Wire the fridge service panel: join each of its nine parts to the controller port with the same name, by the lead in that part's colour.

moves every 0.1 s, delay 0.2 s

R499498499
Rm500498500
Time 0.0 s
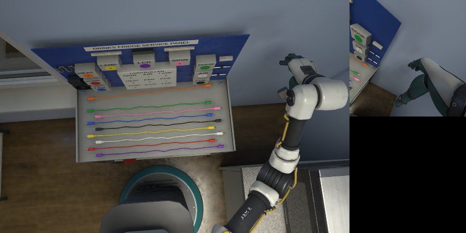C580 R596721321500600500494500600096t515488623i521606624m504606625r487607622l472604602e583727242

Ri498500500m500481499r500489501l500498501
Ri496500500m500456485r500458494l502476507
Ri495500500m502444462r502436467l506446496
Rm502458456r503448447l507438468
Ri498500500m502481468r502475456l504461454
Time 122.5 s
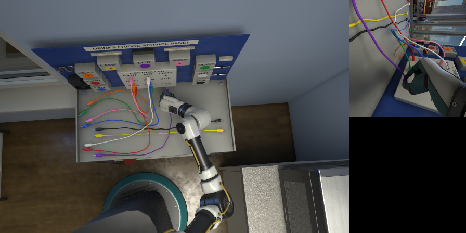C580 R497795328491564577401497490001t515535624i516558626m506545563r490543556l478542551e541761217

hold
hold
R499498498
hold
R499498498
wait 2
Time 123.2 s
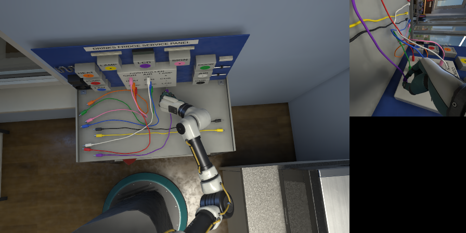C580 R497794327491564577401497490001t515535624i516558626m506545563r490543556l478542551e541761217

hold
R499500502
R499500504
R498500505
R498499505
R498499506
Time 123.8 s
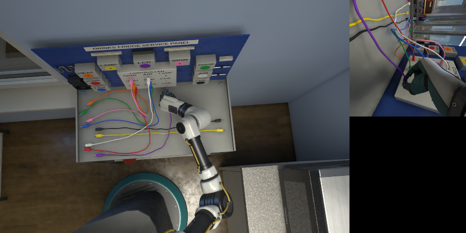C580 R497795328491564577401497490001t515535624i516558626m506545563r490543556l478542551e541762218

R499498506
hold
R499498502t501514496i502486495
Rt501516495i503483494
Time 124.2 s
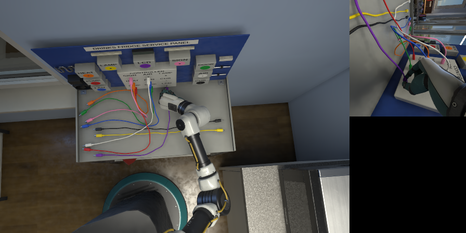C580 R497795330491564577401497490001t516536624i516558626m506545563r490543556l478542551e539762220

Rt501519493i503481492
Rt501521492i503479491
Rt501523490i504476489
Rt502524490i505475489
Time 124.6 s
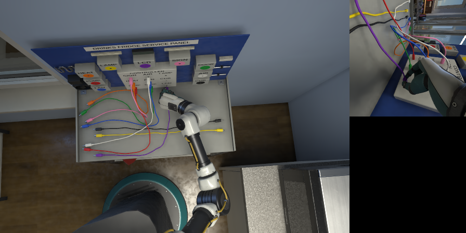C580 R497795330490564577401497490001t517536624i517558626m506545563r490543556l478542551e538762220

R499499503t503532484i507468482
R500498504t503534483i507466481
R501498505t503534482i507465480
R501498506
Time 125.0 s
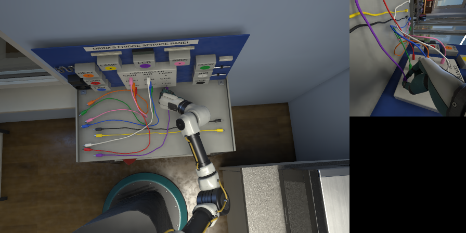C580 R497795331490564576401497490000t517537624i516558625m506545563r490543556l478542551e538762220

R500499507501500500500
R500498508
R500498509
hold
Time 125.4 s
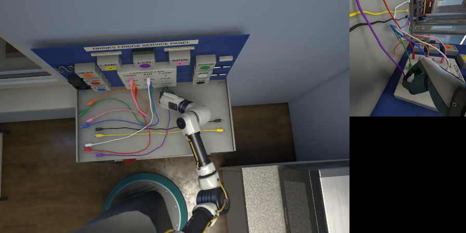C580 R497795331490564576401497490000t517537623i517558626m506545563r490543556l478542551e538762221

hold
R499499506
R499499507
R499498509
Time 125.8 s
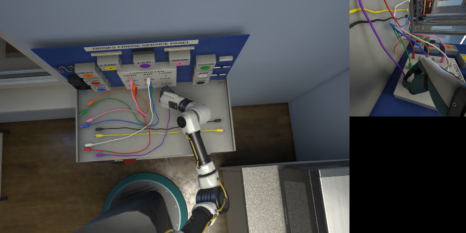C580 R498795332490564577401497489000t517537623i517558626m506545563r490543556l478542551e538762222

R500497510
R500498512
R500499513
hold
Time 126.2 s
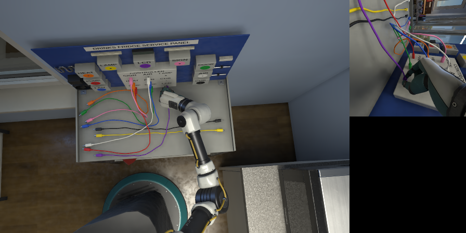C580 R497795332490564576401497489000t517537623i517558626m506545563r490543556l478542551e537762222

hold
R500500509
hold
R500499508
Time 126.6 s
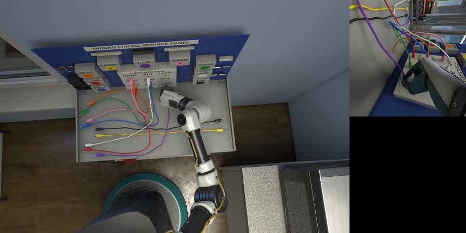C580 R497795333490564576401496489000t520538623i517559626m506545563r490543556l478542551e536762223

hold
R500498507
hold
hold
R500498508
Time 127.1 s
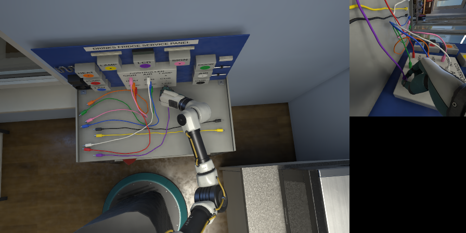C580 R497795333490564576401496489000t520538623i517559626m506545563r490543556l478542551e536762223

R501498509
R501498510
R501498511
R501497511
R501496511
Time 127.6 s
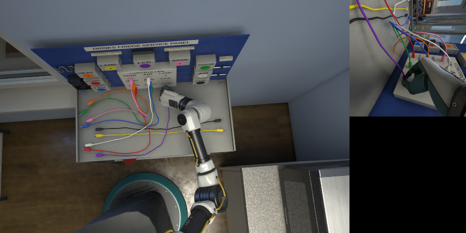C580 R498795333489564576401496489000t520539623i517559626m506545563r490543556l478542551e536761223

R501495511
R501495510
R500497509
R500499507
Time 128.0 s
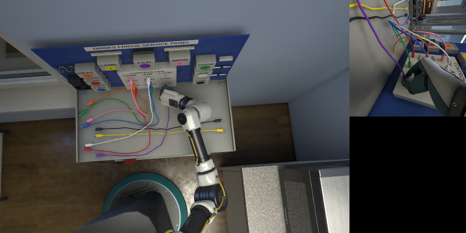C580 R498794334489564576401496489000t521539623i517559626m506545563r490543556l478542551e536761224

hold
hold
R500499504
R500499500
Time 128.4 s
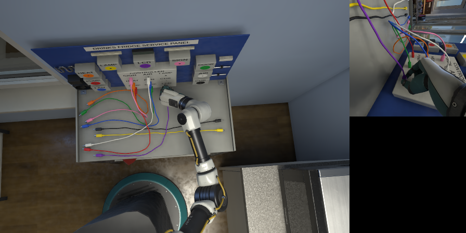C580 R498794334489564576401496489000t522539623i516559626m506545563r490543556l478542551e536761224

R500499498
R500499496
R500498496
hold
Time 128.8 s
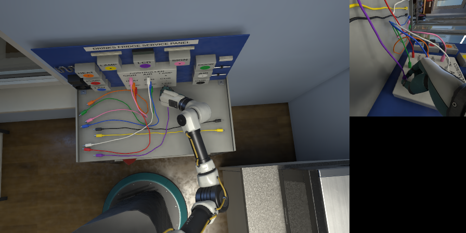C580 R498794333490563577401497490000t520539623i516559626m506545563r490543556l478542551e537761223

hold
hold
R501498500t501534481i508461476
R502497502t502535481i509460476
R502496505
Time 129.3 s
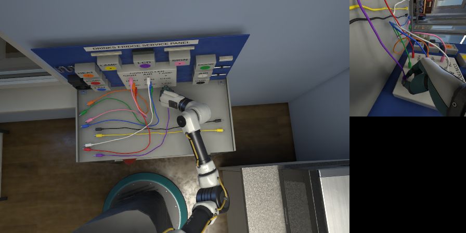C580 R498794333490563577401497490000t520539623i516559626m506545563r490543556l478542551e538761222

R502495509
R502496512
R502498514t499532482
R502500512
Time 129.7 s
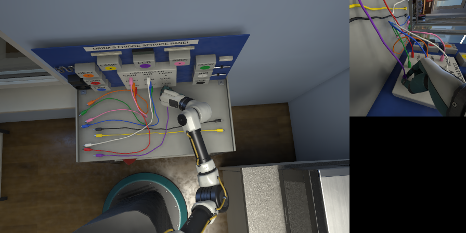C580 R498794334489564576401496489000t523541622i515561626m506545563r490543556l478542551e538761223

R501502511
R501503511
R501504510
R501502509
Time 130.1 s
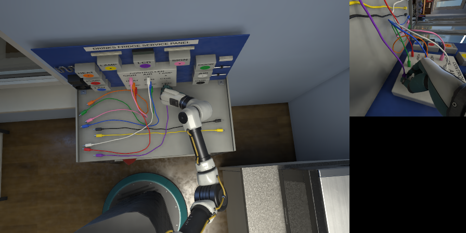C580 R498793335489564576401496489000t526543622i515561626m506545563r490543556l478542551e536761225

R501501508
hold
hold
R500501505
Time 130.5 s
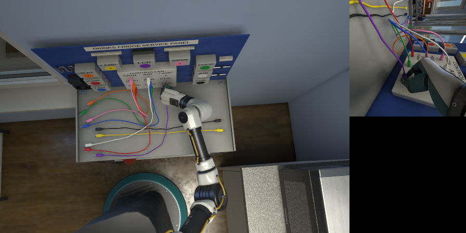C580 R498794335489564576401496489000t526543621i515561626m506545563r490543556l478542551e536761225

R498501502
R498501500
R499501500
R499501500
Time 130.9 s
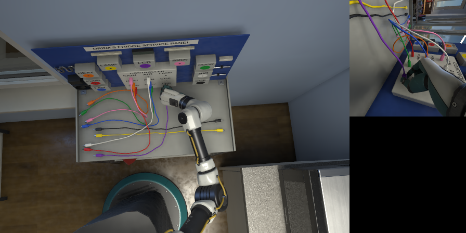C580 R498794334489563577401497489000t526543622i515561626m506545563r490543556l478542551e537761224

hold
hold
Rt497517492i504477491
Rt500501500i500500501
Rt500498500i500502500
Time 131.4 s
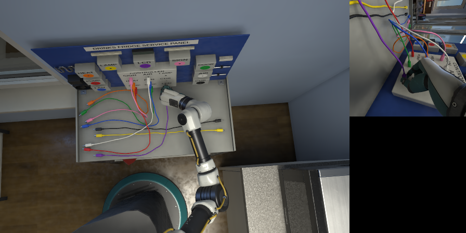C580 R498794334490563577401497489000t526542622i515561626m506545563r490543556l478542551e537761223

Rt500496500i500504500
Rt497492501i500504499m500500502r500499502l500499501
Rt492490502i500503499m500501504r500498506l501497503
Rt492492502i500500499m500499505r500499504l500499504
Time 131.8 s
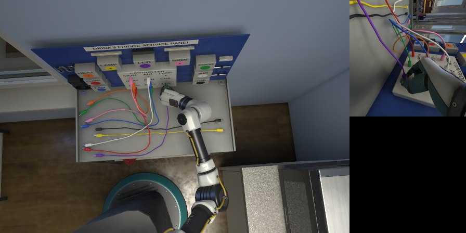C580 R498794334490563577401497490000t526540622i515564627m506545563r490543556l478542551e537761223

Rt493495501m500498507r500499503l500499503
Ri500498500m500499506r500499505l500500506
Rt498499500m500501504
R500494496t498500500m500500502r500500504
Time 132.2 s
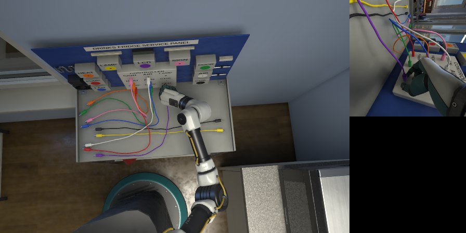C580 R498794335490563577401497490010t517530624i515566625m507544569r490541560l478540555e537761223

R501487491t499500500m500500502r500500502
R503479484500500501500
R507474475499499503500m500500502
R508477470498499507500
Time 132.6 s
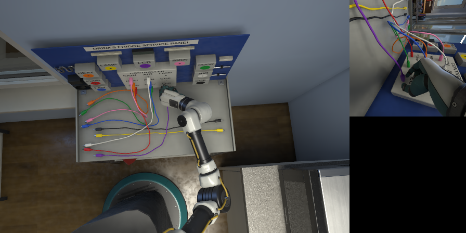C580 R498791333490563577401497490010t515529624i515565626m507544573r490540565l478539559e539761222

R506486470497500513500
R502498485498502515500
R498509510500503513500
R494514525502503509500
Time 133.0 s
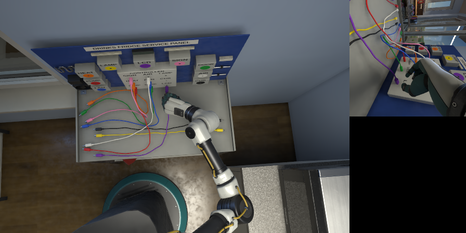C580 R501785323484564575401487490010t515529624i515565626m507544574r490540566l478540559e555751215

R491514523502502506500
R494509513501501503500
R497504505501500502500
R499500501
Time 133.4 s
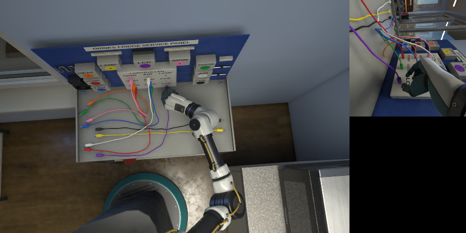C580 R499790329478560577404473493010t515529624i515565626m507544574r490540566l478540559e549755218

R499499500
hold
hold
hold
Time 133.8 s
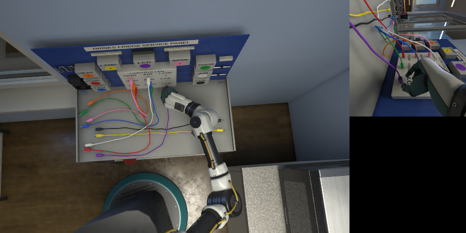C580 R499791330477559577404472493010t515529624i515565626m507544574r490540566l478540559e547756219

R496505501500501500500
R494512504
R493512504
R495507503
R497503501
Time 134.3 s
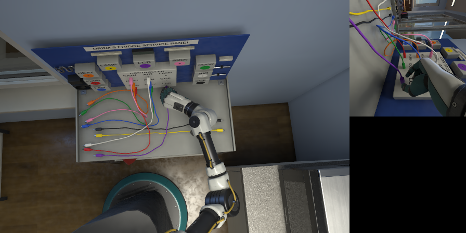C580 R498793331477559577404471494010t515529624i515565626m507544574r490540566l478540559e545758219

hold
hold
hold
Rt499504500i500494500
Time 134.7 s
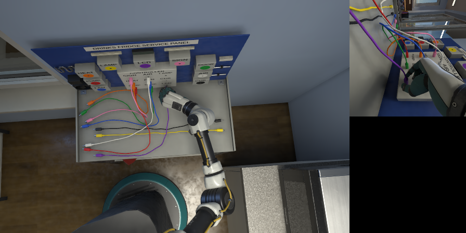C580 R497796332477559577404472494010t515529624i515565626m507544574r490540566l478540559e542759220

hold
Rt500504500i501494500
Rt500504500i501494500
Rt500504500i501494500
Rt501506498i501492497
